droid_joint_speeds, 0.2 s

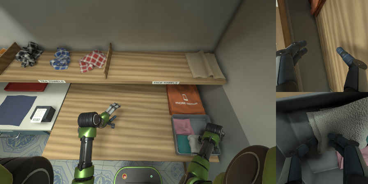R joints 38 -7 92 -29 -68 -116, 335 -468 39, 1 12 -99, 8 99 12, 30, tips 0 -24 145, 12 23 147, -12 25 147. L joints 2 -17 123 12 -90 -36, 475 141 232, 71 -50 -50, -41 29 -87, 79, tips 0 49 146, 12 -48 147, -12 -47 147. Torso joints 772. Base. Head 0 54. Camera 104 -1 968, 58 0 -81, 0 -100 0

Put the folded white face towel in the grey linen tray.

[0.00, 0.00, 0.01, 0.00, 0.00, -0.01, 0.76, 0.000, -0.013, 0.000, 0.000, 0.011, 0.000, 0.000, 0.001, -0.004, 0.00, 0.00, 0.00, 0.00, 0.00, 0.00, 0.37, 0.000, 0.000, 0.000, 0.000, 0.000, 0.000, 0.000, 0.000, 0.000, 0.000, 0.000, 0.000, 0.00, 0.00, 0.00]
